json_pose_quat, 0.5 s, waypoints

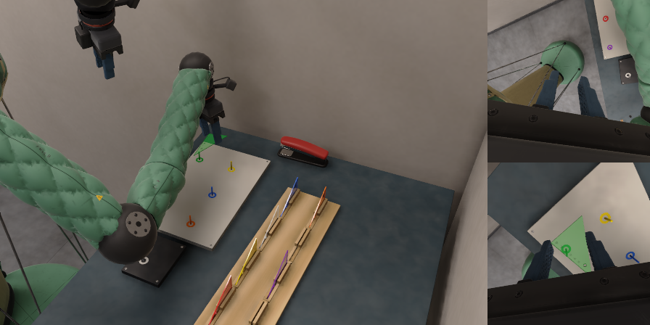R 669 40 87, 14 -4 -99, 49 -87 10, 49. L 439 -96 397, -8 25 -97, 42 -87 -26, 30. Camera 591 -1094 931, 11 76 -64, 99 -15 -1
{"right": {"position": [0.669, 0.040, 0.087], "rotation": [0.037, 0.964, 0.255, 0.061], "gripper": 0.049}, "left": {"position": [0.439, -0.096, 0.397], "rotation": [0.130, -0.967, -0.218, 0.010], "gripper": 0.030}}

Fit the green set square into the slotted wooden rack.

{"right": {"position": [0.678, -0.051, 0.118], "rotation": [0.145, 0.909, 0.319, 0.225], "gripper": 0.039}, "left": {"position": [0.552, -0.180, 0.422], "rotation": [0.167, -0.915, -0.367, 0.019]}}
